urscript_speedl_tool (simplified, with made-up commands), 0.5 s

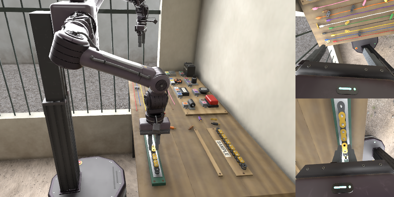R 36 543 688, 0 100 0, -99 0 -12, 15. L -34 307 1482, 0 100 0, -17 0 -99, 110. Base. Camera 596, 1 44 90, 100 -2 0

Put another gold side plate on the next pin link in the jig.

right: speedl(in_tool([-0.004, 0.000, 0.000, 0.00, 0.00, 0.00]), a=5)
right: rq_move(255)
left: speedl(in_tool([0.000, 0.000, 0.000, 0.00, 0.00, 0.00]), a=5)
left: rq_move(0)
set_base([0.000, 0.000, 0.000])
